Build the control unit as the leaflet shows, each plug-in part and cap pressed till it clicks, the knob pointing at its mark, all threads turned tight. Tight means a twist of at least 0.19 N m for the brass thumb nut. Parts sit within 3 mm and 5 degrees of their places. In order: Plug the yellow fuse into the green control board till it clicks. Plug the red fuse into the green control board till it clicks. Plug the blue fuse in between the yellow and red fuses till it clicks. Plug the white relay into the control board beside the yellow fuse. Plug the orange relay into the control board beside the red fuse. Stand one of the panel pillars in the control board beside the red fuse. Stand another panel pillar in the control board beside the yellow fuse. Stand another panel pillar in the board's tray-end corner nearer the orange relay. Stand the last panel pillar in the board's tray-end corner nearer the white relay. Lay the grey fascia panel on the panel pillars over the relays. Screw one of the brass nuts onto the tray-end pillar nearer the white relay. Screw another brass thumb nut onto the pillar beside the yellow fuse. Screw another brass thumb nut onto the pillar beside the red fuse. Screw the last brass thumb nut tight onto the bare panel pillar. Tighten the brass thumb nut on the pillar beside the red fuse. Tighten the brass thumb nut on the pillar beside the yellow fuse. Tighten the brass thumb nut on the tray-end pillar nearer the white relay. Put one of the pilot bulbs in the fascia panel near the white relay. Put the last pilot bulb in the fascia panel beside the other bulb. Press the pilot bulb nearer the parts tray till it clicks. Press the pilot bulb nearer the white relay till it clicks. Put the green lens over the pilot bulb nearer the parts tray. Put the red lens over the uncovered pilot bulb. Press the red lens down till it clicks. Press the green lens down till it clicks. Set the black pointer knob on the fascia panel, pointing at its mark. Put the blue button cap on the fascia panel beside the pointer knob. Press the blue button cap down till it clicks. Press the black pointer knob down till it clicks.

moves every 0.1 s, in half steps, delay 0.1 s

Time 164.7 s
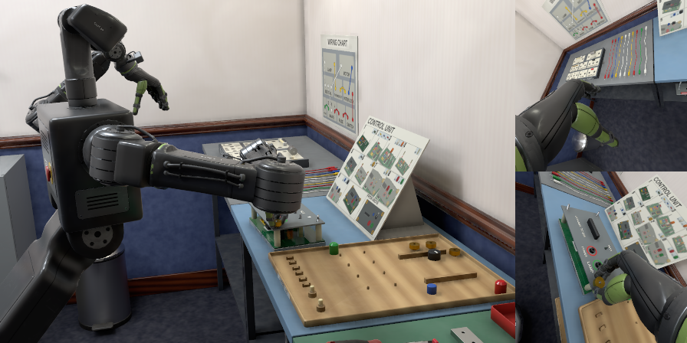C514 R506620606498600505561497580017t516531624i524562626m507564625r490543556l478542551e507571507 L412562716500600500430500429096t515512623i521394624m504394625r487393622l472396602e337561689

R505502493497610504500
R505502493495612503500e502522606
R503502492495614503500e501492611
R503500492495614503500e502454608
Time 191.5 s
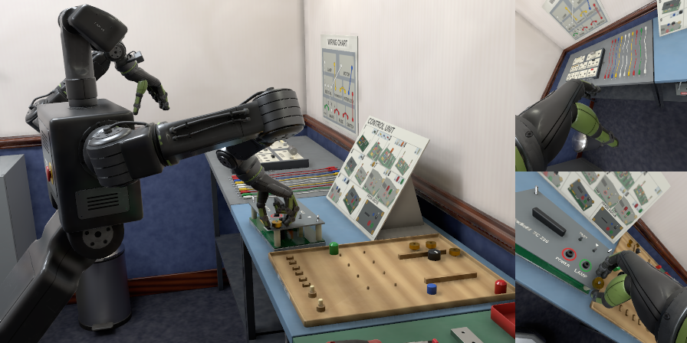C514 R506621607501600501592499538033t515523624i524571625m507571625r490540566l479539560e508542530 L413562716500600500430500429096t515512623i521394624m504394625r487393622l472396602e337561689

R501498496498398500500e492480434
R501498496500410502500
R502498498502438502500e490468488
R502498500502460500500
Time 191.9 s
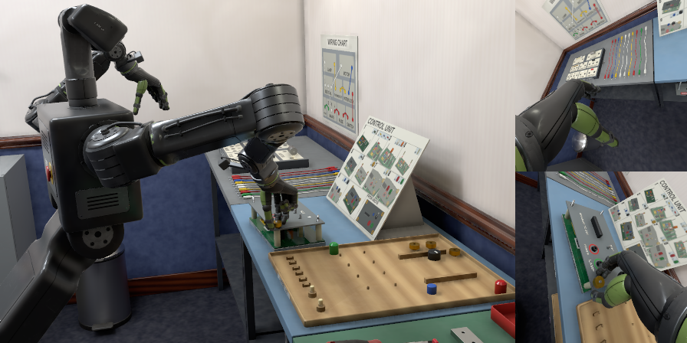C514 R506621606501600500542500591033t515523624i524571625m507571625r490540566l479539560e507538516 L413562716500600500430500429096t515512623i521394624m504394625r487393622l472396602e337561689

R500498500500468500500e489460521
R500498498500470502500
R503498496500470500500
R501498496500470500500e499498504
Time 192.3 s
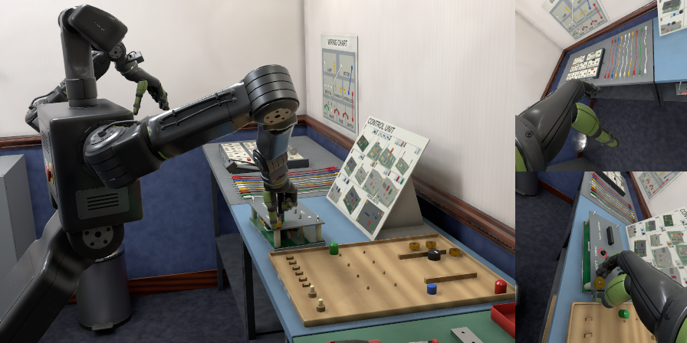C514 R506621607501600501516499599033t515523624i524571625m507571625r490540566l479539560e504530520 L413562716500600500430500429096t515512623i521394624m504394625r487393622l472396602e337561689

R500498498500466500500
R498500498500456500500e525594453
R498500498500448500500e523610457
R499500496500444500500e515600480
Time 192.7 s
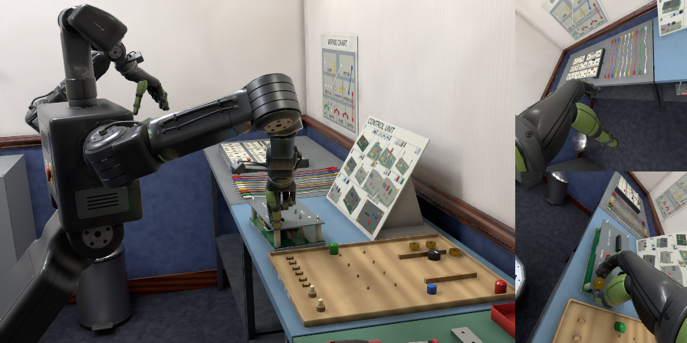C514 R506621607502600501491499600033t515523624i524571625m507571625r490540566l479539560e507538515 L413562716500600500430500429096t515512623i521394624m504394625r487393622l472396602e337561689

R498498498500436500500e510592500
R500498498500416500500
R500498498500398500500
R500498498500392500500
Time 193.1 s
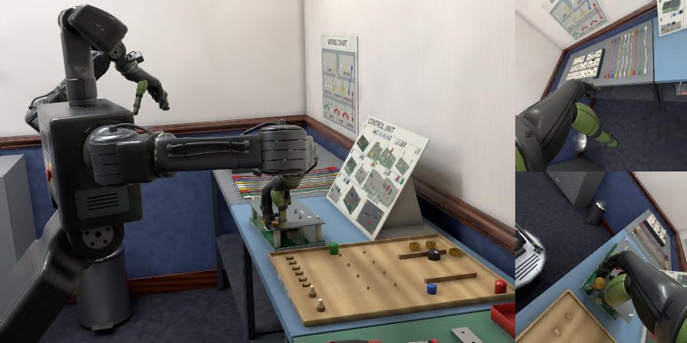C514 R506621606502600501445500583033t515523624i524571625m507571625r490540566l479539560e509557515 L413562716500600500430500429096t515512623i521394624m504394625r487393622l472396602e337561689

R500498498498392500500e499512597
R500496498498392500500
R502496498498398500500e487490601
R502498498498416498500
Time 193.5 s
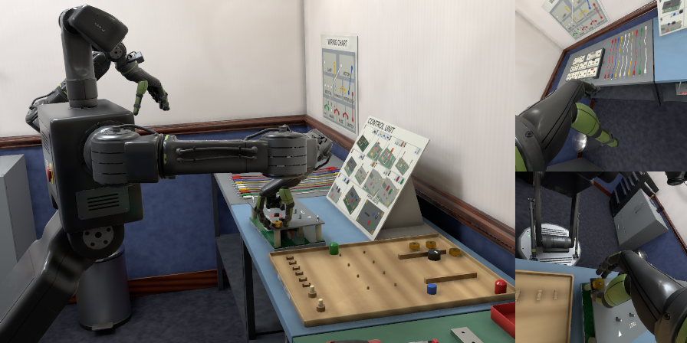C514 R506621606501600502402501519033t515523624i524571625m507571625r490540566l479539560e509562535 L413562716500600500430499429096t515512623i521394624m504394625r487393622l472396602e337561689

R503496496498440498500
R501498496498470498500
R501498496500490498500
hold
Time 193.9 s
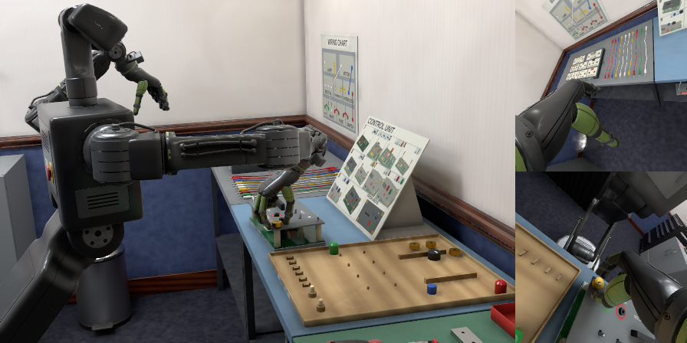C514 R506621607501600501404501474033t515523624i524571625m507571625r490540566l479539560e507561547 L413562716500600500430500429096t515512623i521394624m504394625r487393622l472396602e337560689

Rt500510500i500492500m500490500
Rt500504499i500499500m500498499
Rt500502500i500499500m500498500
Rt500499500i500496500m500495500
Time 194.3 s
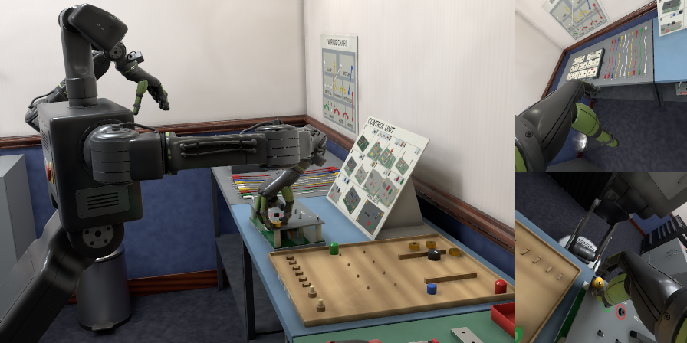C514 R507621606502600502404502473023t515528625i524566625m507565625r490540566l479539560e507561547 L413562716500600500430500429096t515512623i521394624m504394625r487393622l472396602e337560689

R498498498t500499500i500496500m500496500
Ri500496500m500495500
Rt500501500i499500500m499499500
Rt501507499i500498500m499497499r500500499l500500499
Rt501509498i500497499m499496498r500500497l500500497
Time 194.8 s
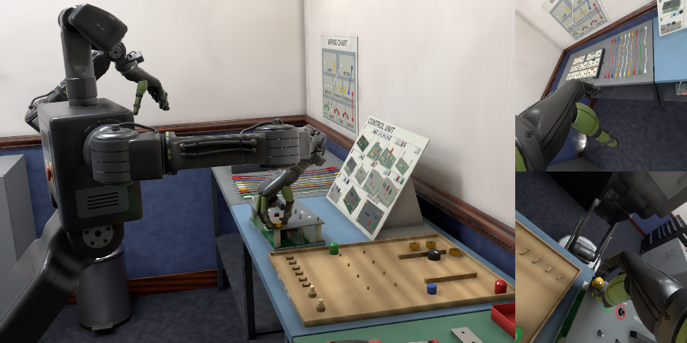C514 R507621606502600501404502473022t515526624i523564625m506563626r490540566l479539560e507561547 L413562716500600500430500429096t515512623i521394624m504394625r487393622l472396602e337560689

Rm500496498l501500497
R498498498500510500500t501509498i499496499m500494498r500500497e502494498
R498498498500534500500t501510498i499495499r500500497l501501497e506492475
R499498496500560500500t501511497m500494498
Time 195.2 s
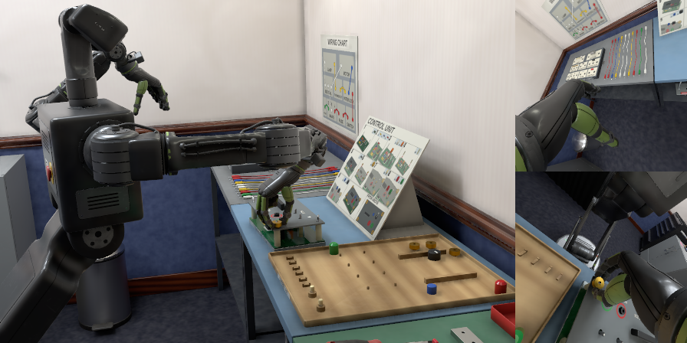C514 R507621607502600501402502479019t515529624i524563625m506562625r490540562l479539557e507561546 L413562716500600500430499429096t515512623i521394624m504394625r487393622l472396602e337561689

R499498496502582500500t501512497m500493498r500500497
R497500495502596500500t501514496i499494498r500500497l500500498e512496407
R497500495502602500500t502515496m500492497l500500498
R497500495500604500500t502517495i499493498m499491496r500501498l500500498
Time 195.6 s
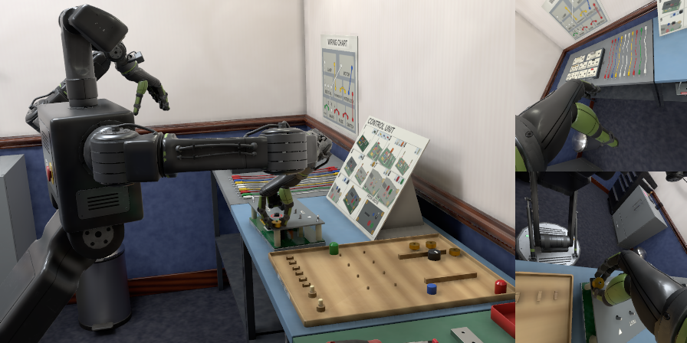C514 R507621606502600501408501540018t514529624i523562625m506562625r490540559l479540554e510560532 L413562716500600500430499429096t515512623i521394624m504394625r487393622l472396602e337561689

R498500498500604500500t503517495r500501498l500501498e494468416
R498500498502598500500
R496500497502582498500t504517495r499501499e492450460
R499502496502568498500e491434482
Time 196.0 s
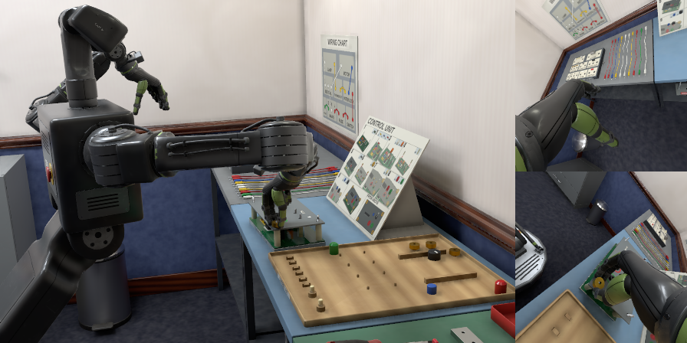C514 R507621607501600501459500591018t514529624i523562625m506562625r490541557l479541551e509554515 L413562716500600500430500429096t515512623i521394624m504394625r487393622l472396602e337561689

R499502496500560500500
R499500496500556500500r500502499l500501499
R499500496500550500500e492458511
R499502496500546500500e500502500
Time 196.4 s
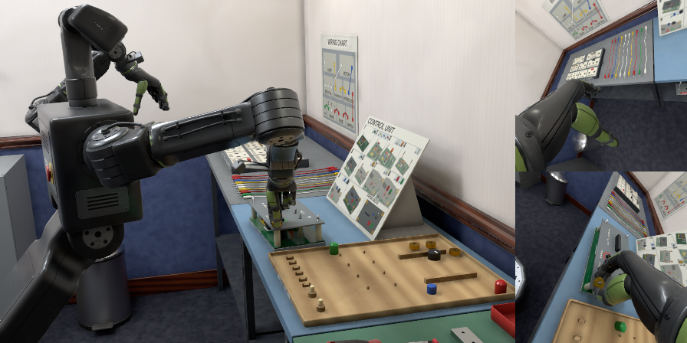C514 R506620607501600501501499600018t514530624i524562625m505562625r490542556l478542551e507540514 L413562716500600500430499429096t515512623i521394624m504394625r487393622l472396602e337561689

R499502496500546498500e506534489
R499502496500558498500e508554487
R498500498500574498500
R500500498500588498500
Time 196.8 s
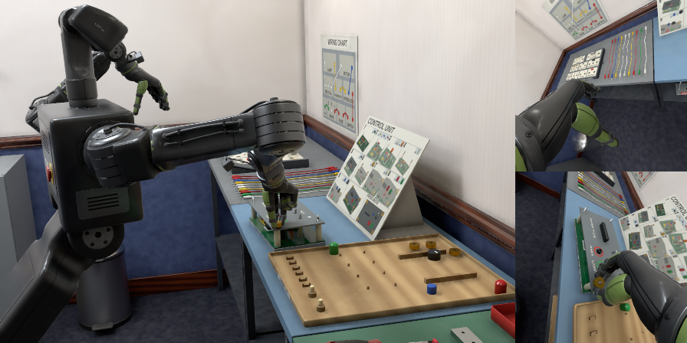C514 R506621607500600501539499592018t515530624i524563625m505562625r490543556l478542550e508545512 L413562716500600500430499429096t515512623i521394624m504394625r487393622l472396602e337561689

R500500498500598498500t503515496i499491497m500490496
R500498498500602498500
R500498498500604498500e503510598
R500498498500604498500
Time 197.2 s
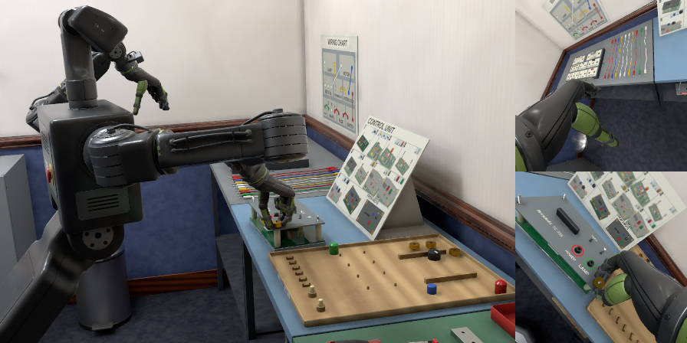C514 R506621607500600502585499552018t515530624i524562625m506562625r490543556l478542550e510552522 L413562716500600500430500429096t515512623i521394624m504394625r487393622l472396602e337561689

R500496498498604498500
R500496498498598500500e487508589
R500496498500582498500e479472582
R500496498500562498500i498493498m500492497e483470556
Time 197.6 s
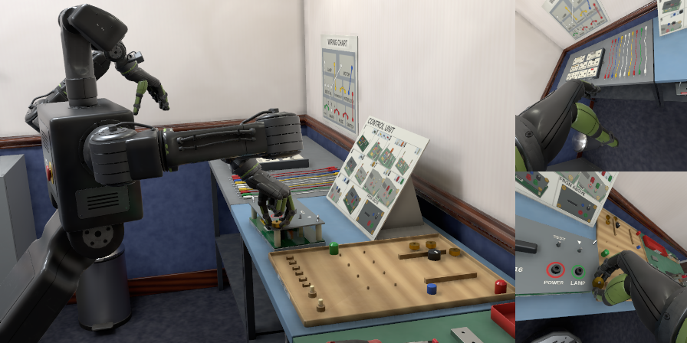C514 R506621607500600502596500472018t515529624i524562625m506562625r490543556l478542550e508554542 L413562716500600500430500429096t515512623i521394624m504394625r487393622l472396602e337561689

R498496498500532498500t503512497i498495499m500493498
R499496496500510500500
Rt504514496i499494498m500491496
Rt504516496i499493498m500490496
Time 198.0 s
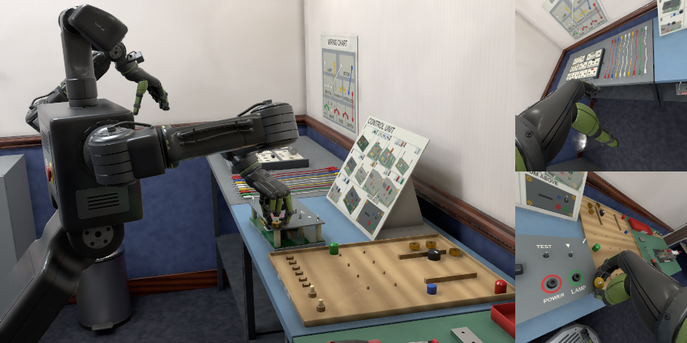C514 R506621607501600502588500452018t514529624i523562625m506563626r490543556l478542550e506551549 L413562716500600500430500429096t515512623i521394624m504394625r487393622l472396602e337561689

Rt502511497i499495498m500494497
Rt500502500i500499500m499499500
Rt500498500i500502500m499502500
Rt500496500i500504500m500504500
Rt500494500i499508500m500508500r500499501l500500501
Rt501493500i500508500m500508500r500498504l500498504
Rt501497500m500505500l501497504
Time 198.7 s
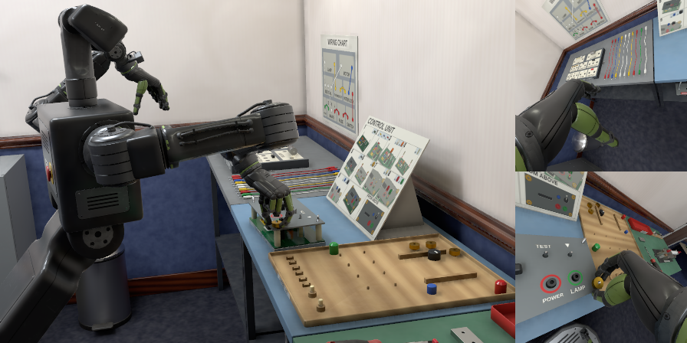C514 R506621607501600502588500453027t514525624i523566625m506567626r490543556l478542551e506551549 L413562716500600500430500429096t515512623i521394624m504394625r487393622l472396602e337561689

R500498500i500502500r500499507l500499504
R500494500m500500499r500499505l500500502
R500486498r500499504l500500502
R500472498r500500502
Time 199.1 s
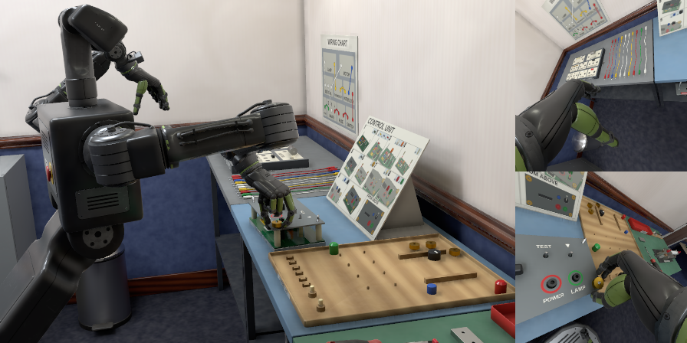C514 R506620607501600502588500453035t515522624i523572625m506572626r490541563l478540555e506551549 L413562716500600500430500429096t515512623i521394624m504394625r487393622l472396602e337561689

R500456498r500500502l501500502
R498448498e497466495
R498456498l500500502e494462499
R498470498e493470503
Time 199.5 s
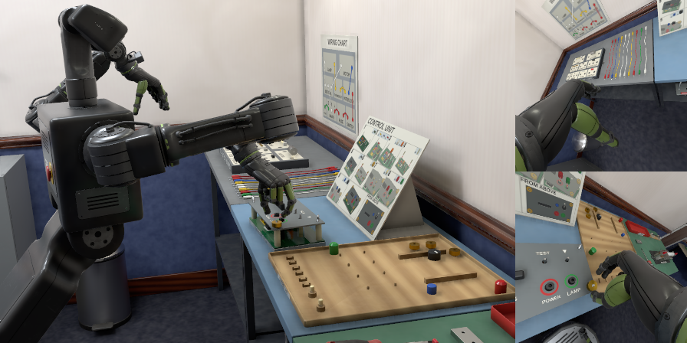C514 R506612607501600502588500453035t515522624i523571625m506572625r490540565l479540557e506546548 L413562716500600500430500429096t515512623i521394624m504394625r487393622l472396602e337561689

R500486498
R500494498l501500501
hold
hold
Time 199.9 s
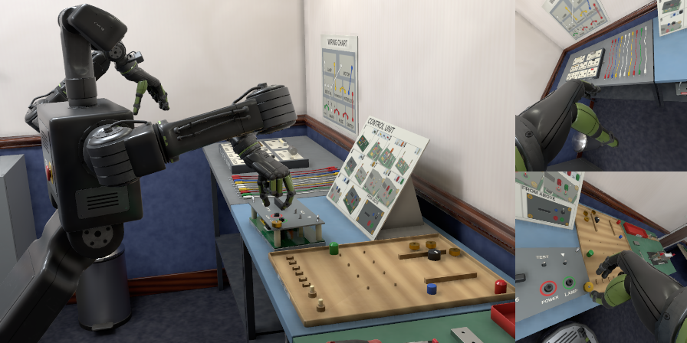C514 R506609607501600502588500453035t515522624i523571625m506572625r490540566l479539559e505542547 L413562716500600500430500429096t515512623i521394624m504394625r487393622l472396602e337561689

B501500502
B503499510
B507497525
B512494541
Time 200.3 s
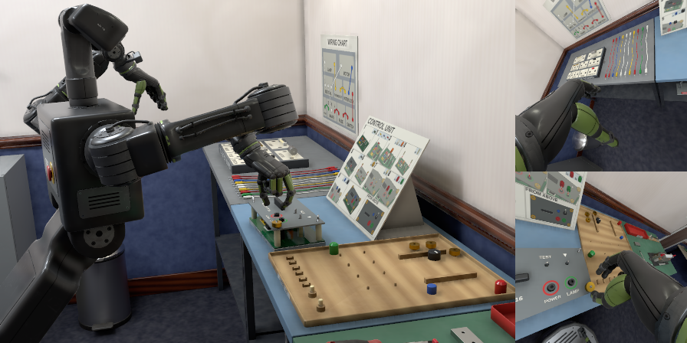C514 R506608609501600502589500454035t515522624i523571625m506572625r490540566l479540559e506542549 L410562717500600500431500427096t515512623i521394624m504394625r487393622l472396602e336561689

B516493553
B518492562
B520492569
B521492572
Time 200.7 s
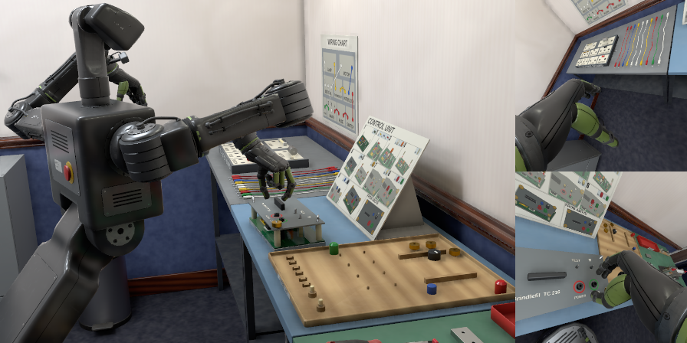C514 R506609627501600502595500470035t515522624i523571625m506572625r490540566l479540559e515542565 L394562717500600500444500417096t515512623i521394624m504394625r487393622l472396602e326561678

B521492570
B519492564
B516493555
B512495543
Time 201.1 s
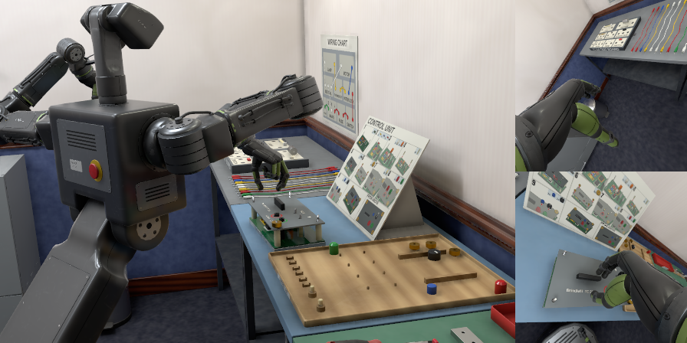C514 R502609649500600502599500490035t515522624i523571625m506572625r490540566l479540559e523542591 L374562714500600499462499407096t515512623i521394624m504394625r487393622l472396602e315561662

B508496529
B504498514
hold
hold
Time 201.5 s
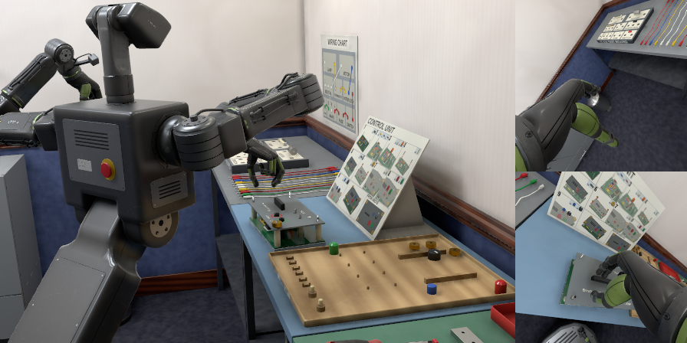C514 R499609656500600502600500497035t515522624i523571625m506572625r490540566l479540559e525542603 L366562712500600500469500405096t515512623i521394624m504394625r487393622l472396602e311561653

hold
hold
R502486498
R503472496
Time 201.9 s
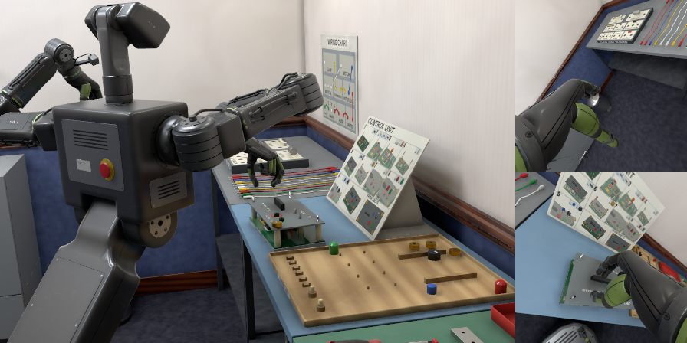C514 R499608656500600502600500497035t515522624i523571625m506572625r490540566l479540559e525542603 L367562712500600500469500405096t515512623i521394624m504394625r487393622l472396602e311561654

R509452491500494500500e501452482
R521442483500488500500t500499500i500501500m500501500e503428464
R539456470500478500500e525444441
R557480458500468500500e546476422
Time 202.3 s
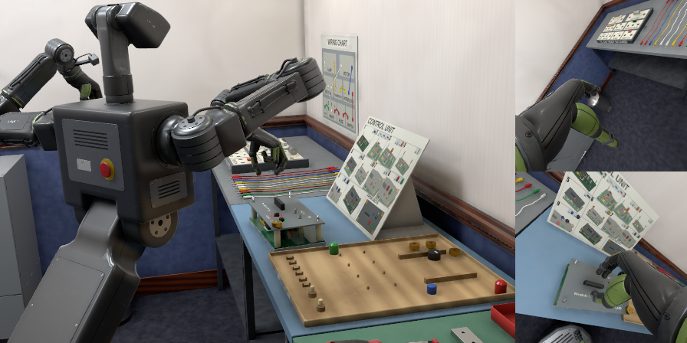C514 R502599654500600502600500504035t515522624i523572625m506572625r490540566l479540559e526533598 L367562712500600499469499405096t515512623i521394624m504394625r487393622l472396602e311560654

R566494451500464500500
R566498451498462500500
R564500453498462500500
R563500455500464500500
